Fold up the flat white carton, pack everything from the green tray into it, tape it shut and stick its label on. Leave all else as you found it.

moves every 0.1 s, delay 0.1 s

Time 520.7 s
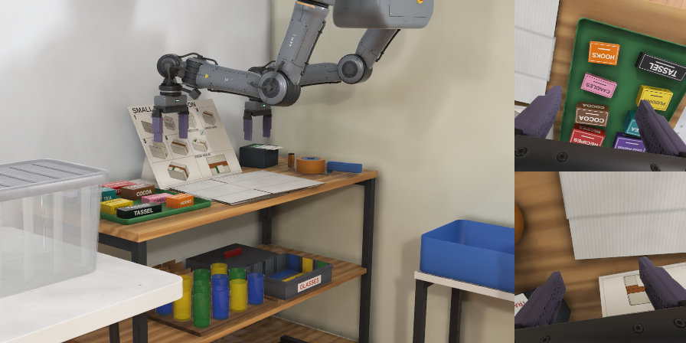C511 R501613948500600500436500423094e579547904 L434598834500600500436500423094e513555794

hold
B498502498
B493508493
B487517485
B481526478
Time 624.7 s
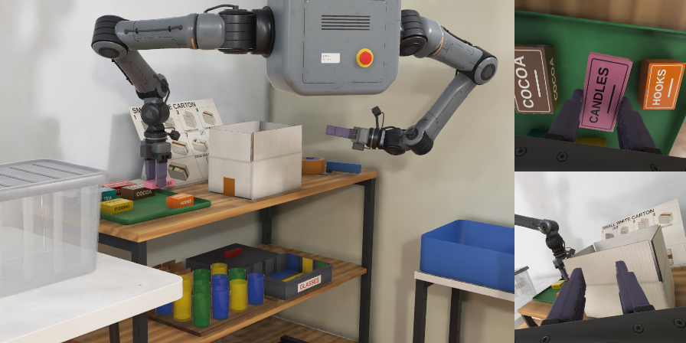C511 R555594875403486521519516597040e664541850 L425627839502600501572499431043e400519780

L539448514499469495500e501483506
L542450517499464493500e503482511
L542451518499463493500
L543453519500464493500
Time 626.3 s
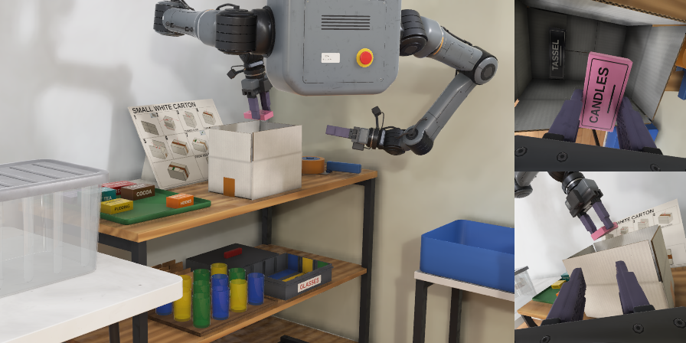C511 R555594876403486521519516597040e664541850 L506586892517597519562474574043e438509832

hold
L498500500500500500500
L499504500499500501500
L498526498494500505500e518498510
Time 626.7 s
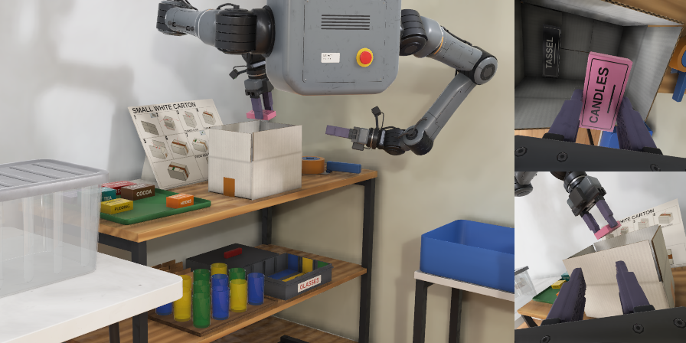C511 R555594876403486521519516597040e664541850 L505587892516597519562475574043e438509832

L497549496488500510500e535504519
L498558497487500511500e541517521
L498559497489500510500
L498559498494500506500
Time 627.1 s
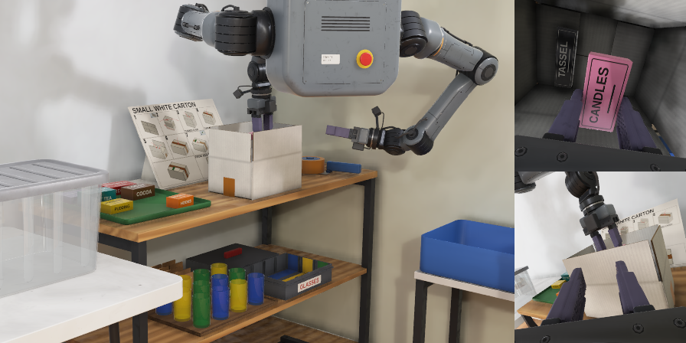C511 R555594876403486521519516597040e665541849 L504611890502600501564498577043e455515841

L499558500
L499559500
L500557500
L500546500
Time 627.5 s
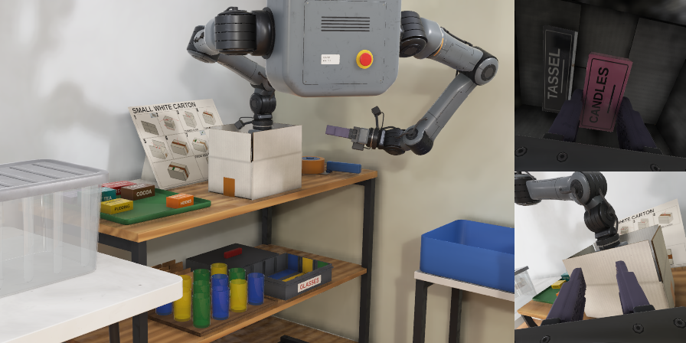C511 R555594876403486521519516597040e665541849 L504636890500600500564500577043e462531842

L500531500501500500510
L500515501501500500509
L500504500
L500500500500500500500
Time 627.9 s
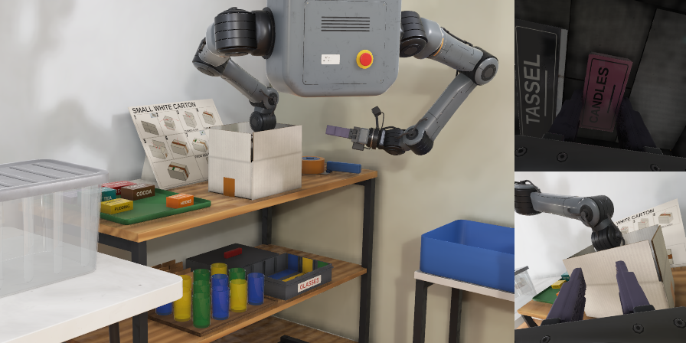C511 R555594876403486521519516597040e665541849 L504645890500600500564500577054e464537841

L500496500
L500479500
L500459500
L499445501
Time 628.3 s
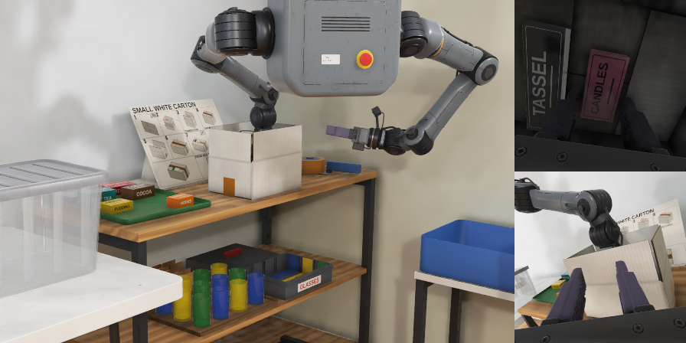C511 R555594875403486521519516597040e665541849 L504636890500600501564499577052e461531841

L500439500
L500436500501500498500e482459498
L501436501504500496500e479454493
L501436502509500493500e469459486
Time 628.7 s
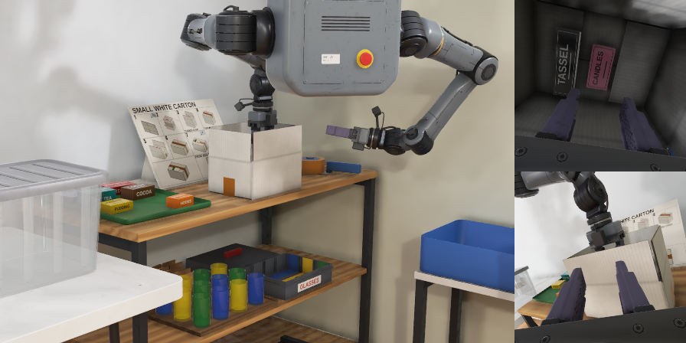C511 R555594876403486521519516597040e665541850 L504608891503600504564495577052e453513840

L500439501512501490520e458470478
L483453492510508491500e452479471
L464469483506515495500
L451486476503519500500
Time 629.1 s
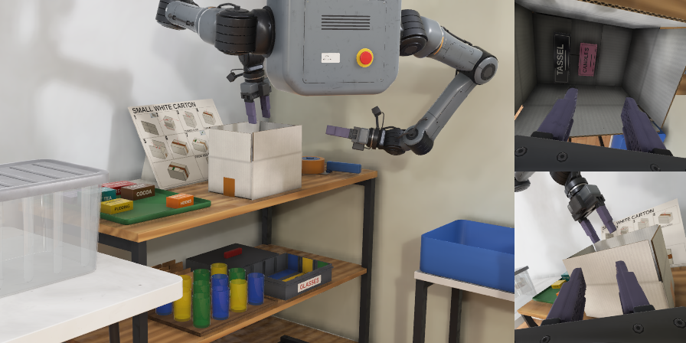C511 R555594876403486521519516597040e664541850 L497586887516597517571477567072e432502827

L445498473501522503500
L443503471499523504500
L442504471499522504500e469496462
L442504471499522504500e472495461
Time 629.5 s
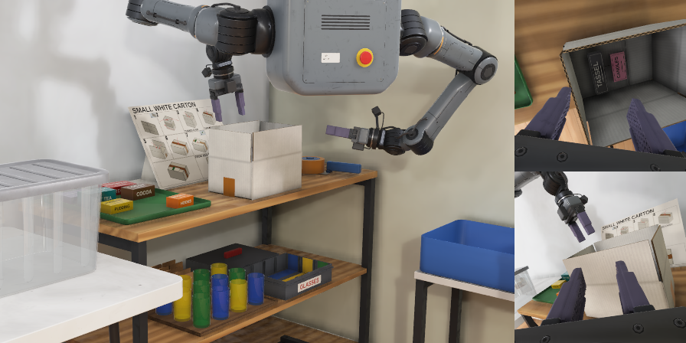C511 R555594876403486521519516597040e664541850 L472586875516598513590480539072e416501810

L442504471499523504500e476495461
L442506471500523504500
L443510472500523505500
L444516473499522505500
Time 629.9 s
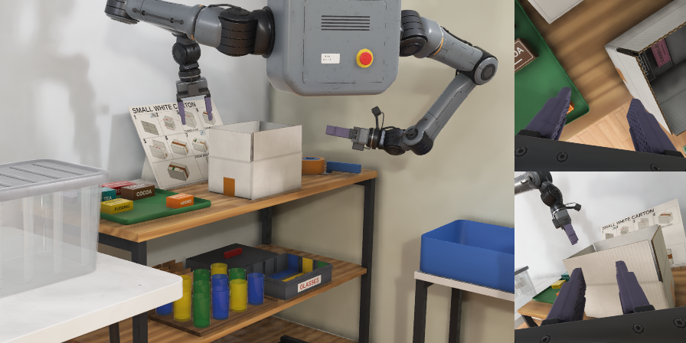C511 R555594875403486521519516597040e665541850 L446589861513599507599486505072e406500793

L445521474499522504500
L446526474500522504500
L447529475500521504500e492507477
L447529476500521505500e494507481
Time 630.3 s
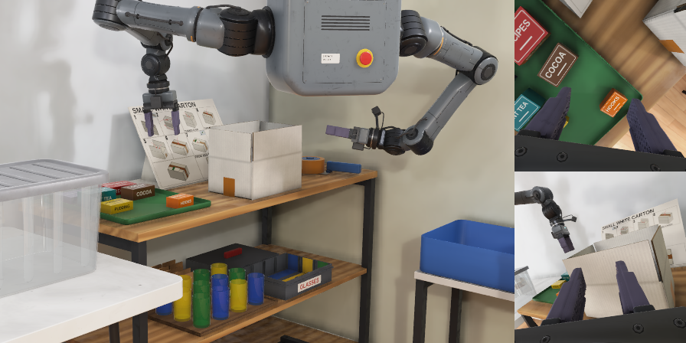C511 R555594875403486521519516597040e665541850 L422601850510600503596491473072e401505781

L447528477500522505500e493516479
L448529475500522504500
L448529475500521504500e496519483
L447529476500521504500e497517486
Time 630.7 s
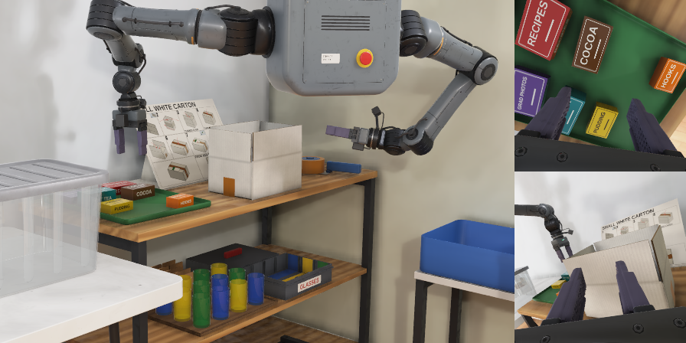C511 R555594875403486521519516597040e665541849 L398613839504600501582497443072e399512772

L451527478500520504500e498516489
L470516486500513503500
L491505496
hold
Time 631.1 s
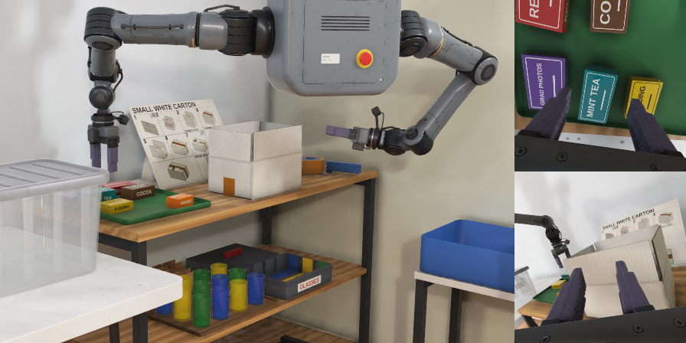C511 R555594875403486521519516597040e665541849 L385621833501600500570500428072e398516769

hold
hold
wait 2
L501500500
hold
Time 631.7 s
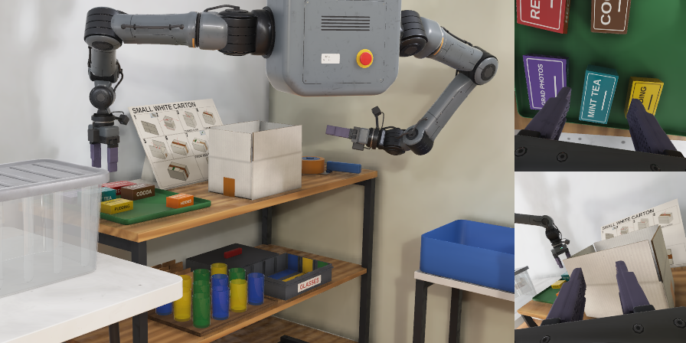C511 R555594876403486521519516597040e665541849 L385621833500600500570500429072e398516769

hold
hold
L488522489
L478544479
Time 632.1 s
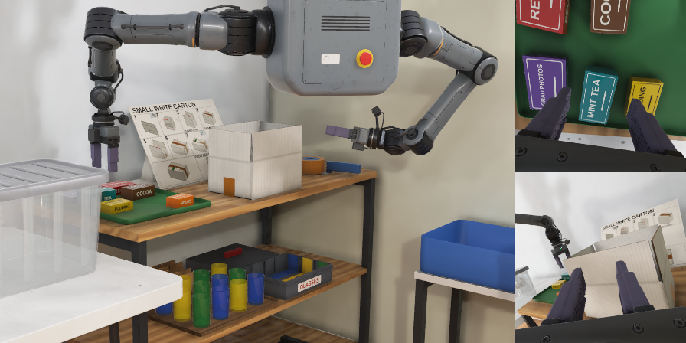C511 R555594876403486521519516597040e665541849 L383624832500600500570500429072e398517769

L483548482
L494538493500500500477
L499521500
hold
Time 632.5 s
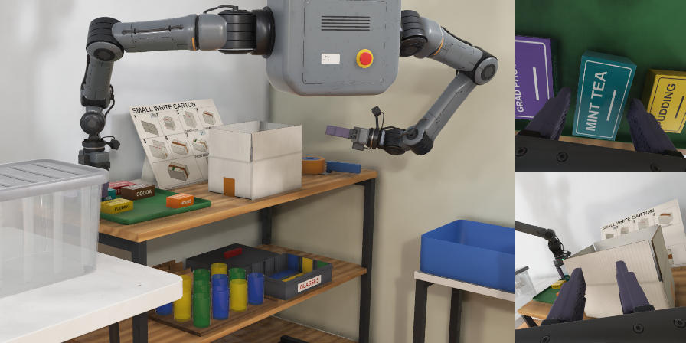C511 R555594876403486521519516597040e665541849 L379641827501600500570499429072e399524773

L499500500
hold
hold
hold
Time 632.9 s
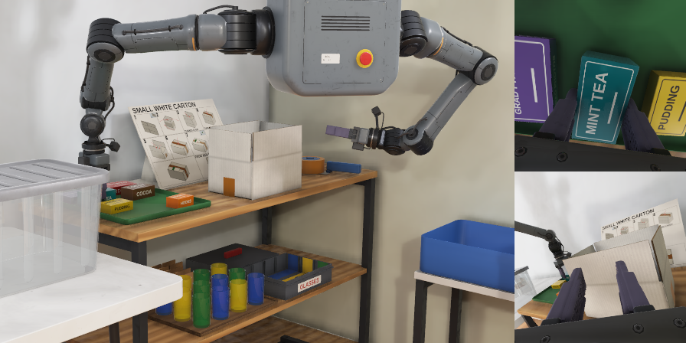C511 R555594876403486521519516597040e665541849 L379641827500600500570500429054e399524773

hold
L501496499
L506472497500499500500
L513448497500497500500
L527445505500490498500
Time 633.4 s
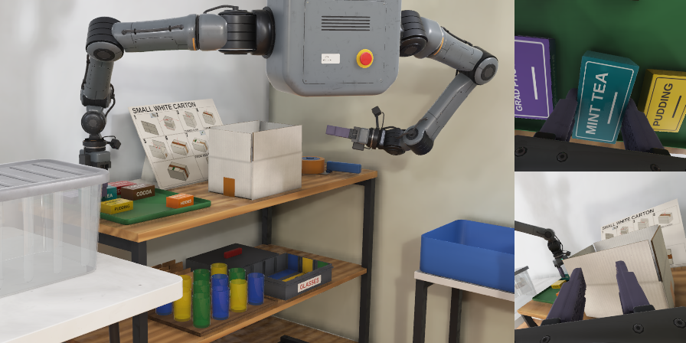C511 R555594876403486521519516597040e665541849 L381632826500600500571500430054e398519766

L542454516500484496500
L551462524500480496500e501488506
L555466527500478496500e501487514
L555468527500477495500
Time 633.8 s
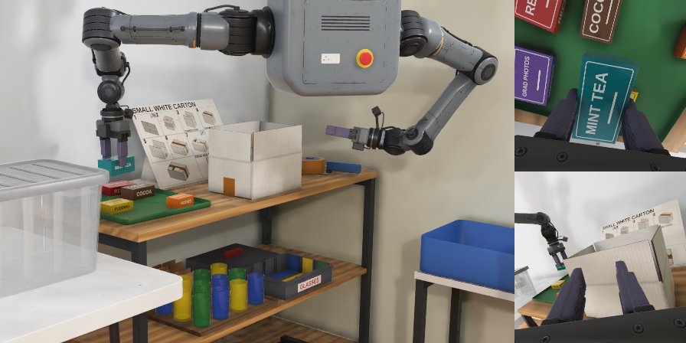C511 R555594876403486521519516597040e665541850 L399613834504600502586497449054e398514766

L555469527500477495500
L555469526499477495500
L555469527500477495500
L554469528500478495500e507481528
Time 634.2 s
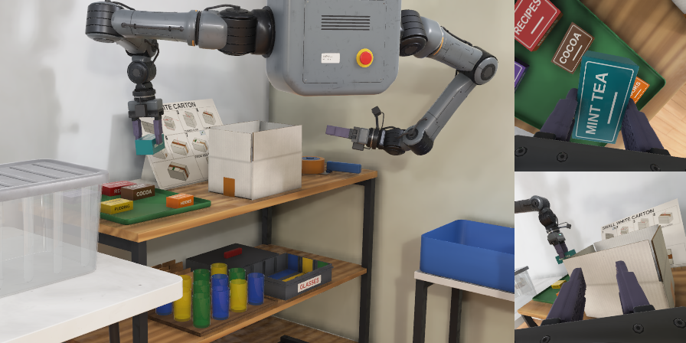C511 R555594876403486521519516597040e664541850 L424599846510599504598491483054e399511776

L554469528500478496500e510477532
L554472529500478496500e512483534
L556478530500478495500e515489537
L557486534500480496500e520493544
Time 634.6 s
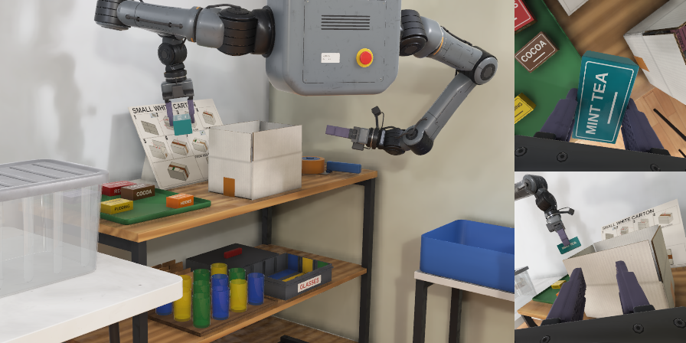C511 R555594876403486521519516597040e664541850 L448586858514599508598485516054e405503792

L556493537500482497500e524496547
L556496538501483497500e528500547
L556497538501484497500e532499545
L556498537500484496500
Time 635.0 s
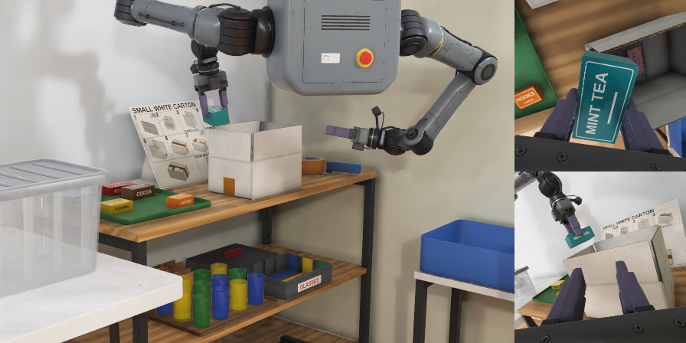C511 R555594876403486521519516597040e665541850 L473583875516598512589481542054e418501813

L556497538501484496500
L555497538501484497500
L556497538500484497500
L556498538500484497500
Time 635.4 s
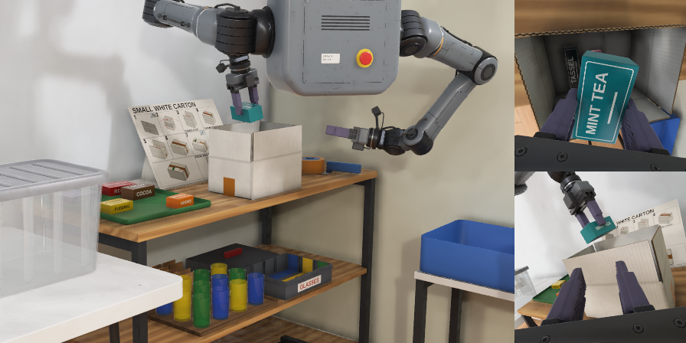C511 R555594875403486521519516597040e665541850 L498582892517597517575476562054e437503831

L552498535501485498500e552500527
L532498521501490499500
hold
L497500500
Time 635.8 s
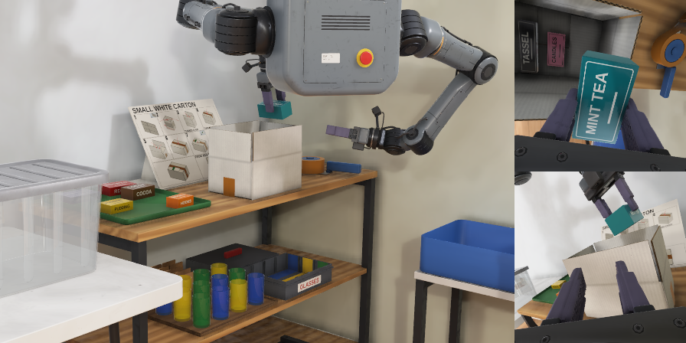C511 R555594876403486521519516597040e665541850 L516581903516597520562474574054e453503839

L498500500
L500504500
L498525499495500504500
L497548498490500508500
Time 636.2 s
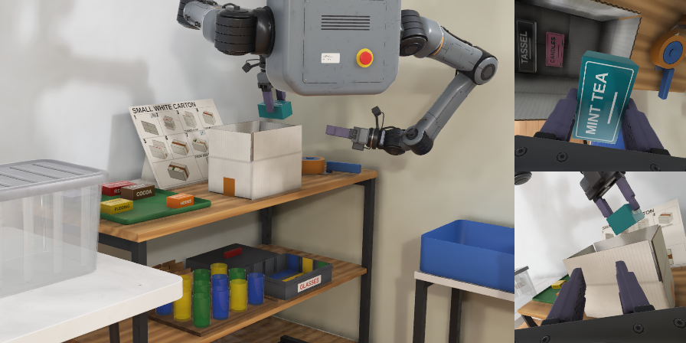C511 R555594876403486521519516597040e664541850 L515583903516597519562475574054e455505840

L499558497488500510500e543518514
L498558497489500510500e548519512
L498557499493500507500e539529507
L499558499497500503500e524538503
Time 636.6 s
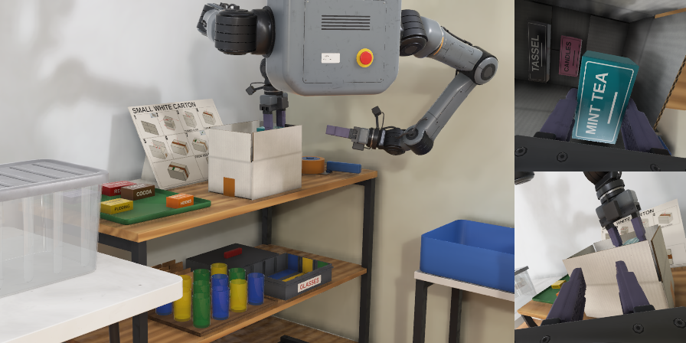C511 R555594876403486521519516597040e664541850 L514609902502600502564497577054e474516845

L499558499499500501500
L499556500
L500544501
L500530500501500500510
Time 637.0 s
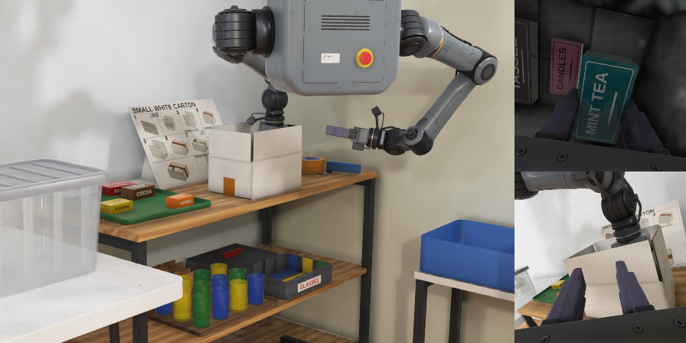C511 R555594875403486521519516597040e664541850 L514634902500600499564500577054e482533844

L500515501501500501509
hold
hold
L499499500
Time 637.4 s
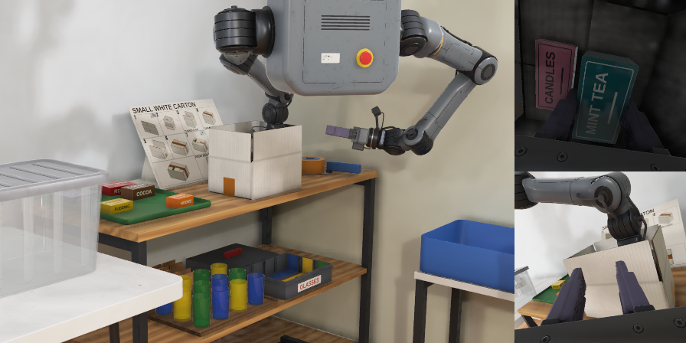C511 R555594876403486521519516597040e665541850 L514639902500600500564500577057e485535843

hold
L500497500
L500479500
L500458500
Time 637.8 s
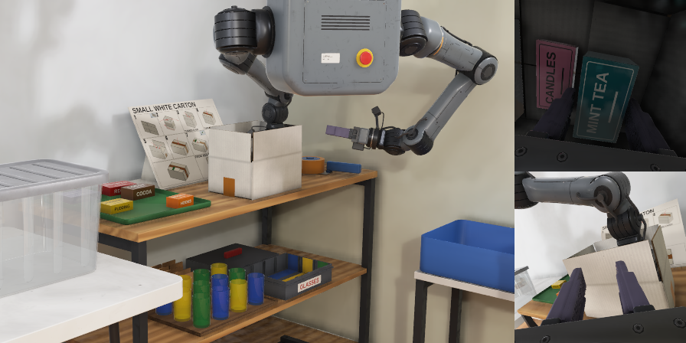C511 R555594875403486521519516597040e665541850 L514638902500600500564500577063e482533844

L499443501
L500437500500500499500
L501435500504500495500
L500434501509500492529e455459492
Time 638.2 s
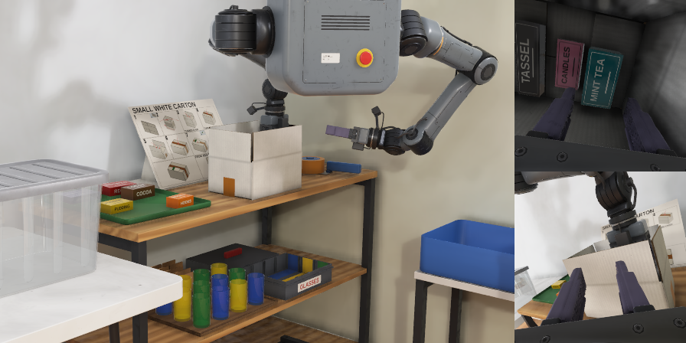C511 R555594876403486521519516597040e665541850 L514612902501600502564498577063e470516844

Re501501498 L495437500511502490500e446464485
L487444497512505490500
L467467486507510494500
L448488478502515499500
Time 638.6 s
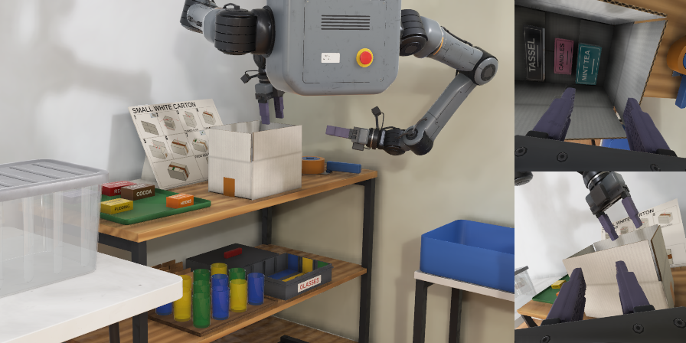C511 R555594875403486521519516597040e665541849 L510586901515597519567476571064e445503836

L440501474500517502500
L439503474499517503500
L439503474499517503500e462493467
L439503474499517503500e466492466
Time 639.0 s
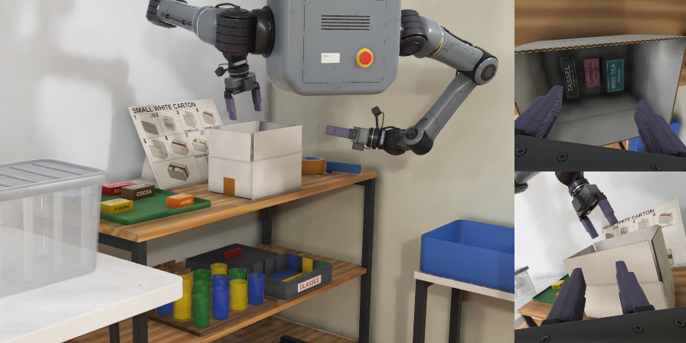C511 R555594875403486521519516597040e665541849 L484586890517597515583478552092e425501821

L439502474499517504500
L439503474499517504500
L439503474500517503500
L439504474500517503500
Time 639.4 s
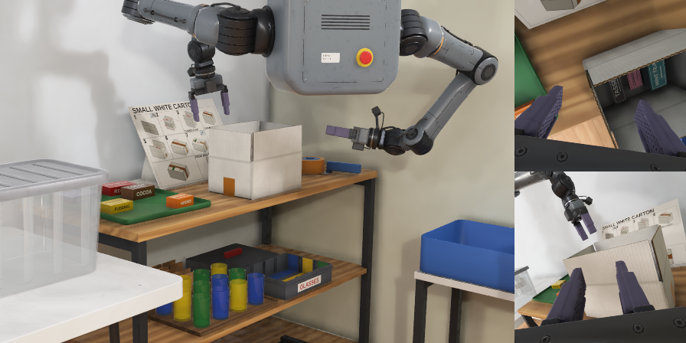C511 R555594876403486521519516597040e665541849 L456587878515598510594483528092e412500805

L439508476499518504500e484498471
L440514478499518504500e488499476
L441520481500519504500
L442526483500519504500
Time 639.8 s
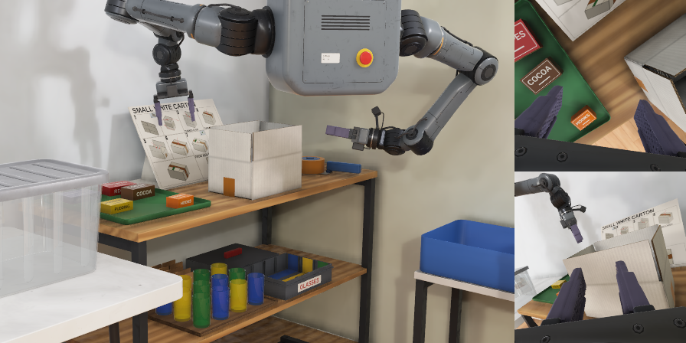C511 R555594876403486521519516597040e665541849 L429592868512599506599488501092e406501793

L443530484499519504500
L443531485500519504500e495516494
L444531485500519504500e495522495
L443532484500519504500e497523498
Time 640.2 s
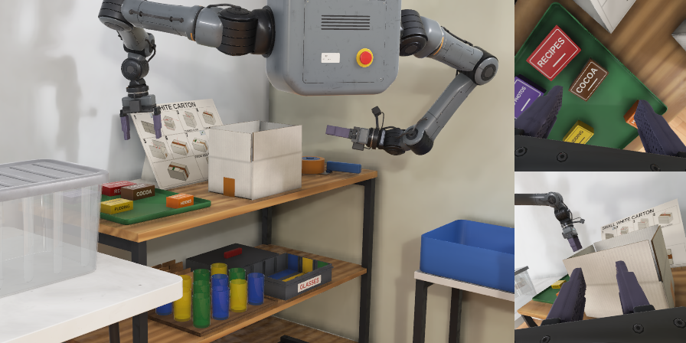C511 R555594876403486521519516597040e665541849 L404605860508600503596493473092e404508791

L444531485500519504500e499523501
L444531485500519505500e501520505
L444531486500519505500e503522510
L448529488500518504500
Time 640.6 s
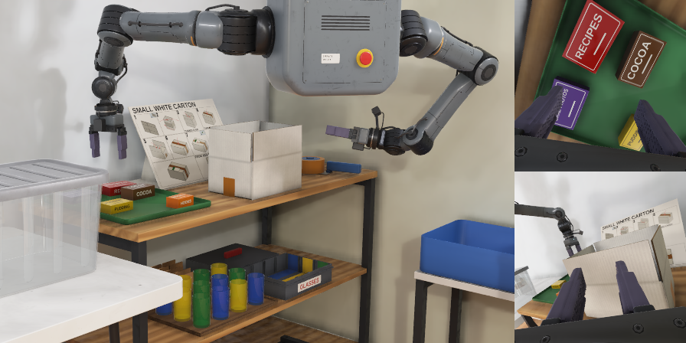C511 R555594875403486521519516597040e665541849 L379619853503600500584498446092e404518793

L468518492500511502500
hold
hold
hold
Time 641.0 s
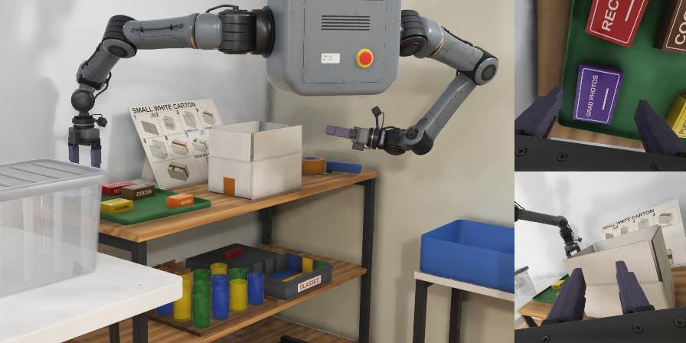C511 R555594876403486521519516597040e665541849 L367625850501600500576499435092e406521796

L489523489
L480545479
L486548481
L494538493500501501478
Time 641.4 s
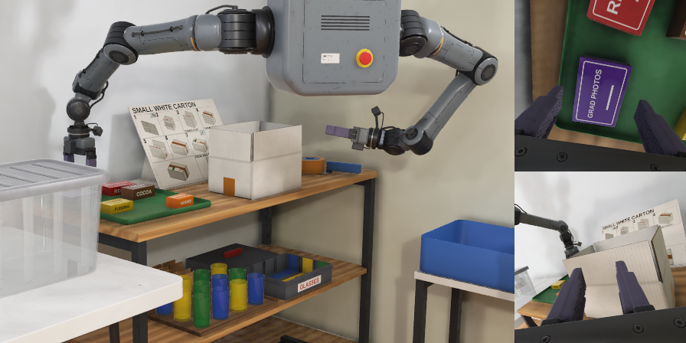C511 R555594875403486521519516597040e665541849 L362637844501600500577499436092e408532798

L498522500
L500507500
hold
hold
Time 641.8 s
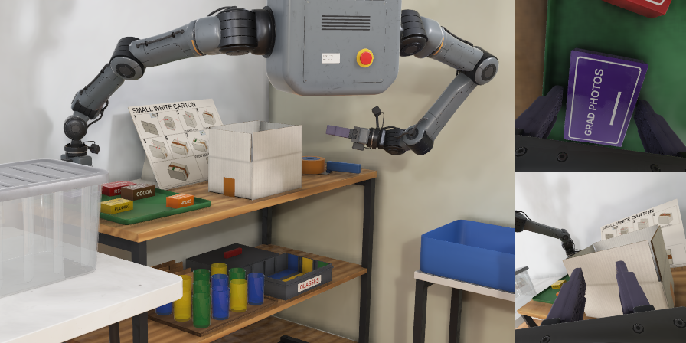C511 R555594876403486521519516597040e665541849 L361645844500600500576500435078e410536800

hold
L501496500
L507474496500499499500e486478480
L515450493500497499500e476462462
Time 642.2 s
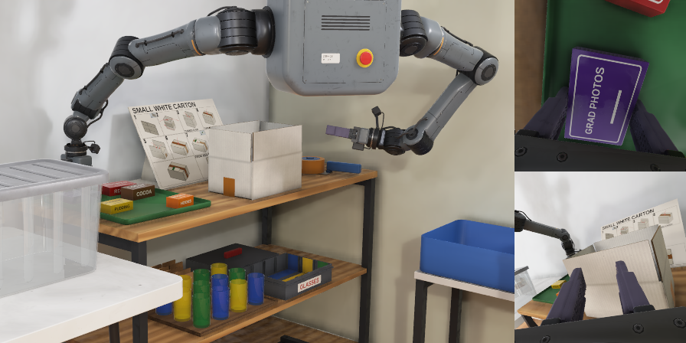C511 R555594876403486521519516597040e665541849 L362644843500600500576500435074e407532796

L528445499500493498500
L543454507500487497500
L554463514500483496500
L557468517500481496500e497485491
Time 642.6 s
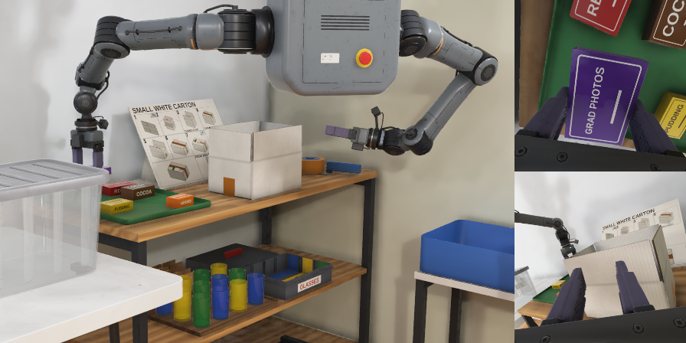C511 R555594875403486521519516597040e665541849 L377622844502600501585498447074e401519782

L557470517500480496500e498488496
L558471517500479495500e500490500
L558471518500479495500
L558471519500480496500
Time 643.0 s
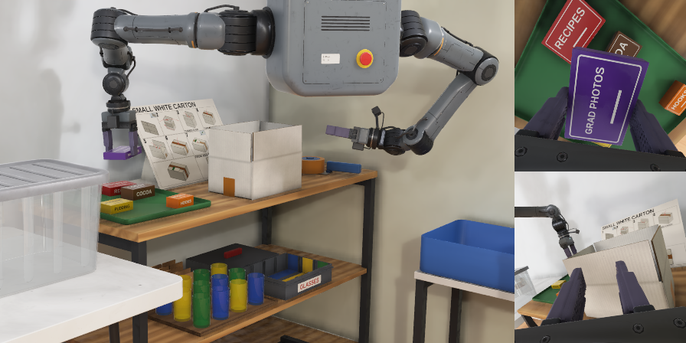C511 R555594875403486521519516597040e665541849 L402609852508600503597493475074e400515782

L558471518500480496500e503489510
L557471518501480496500e505481513
L557471518500480495500e507485518
L558472519500480495500e509483521
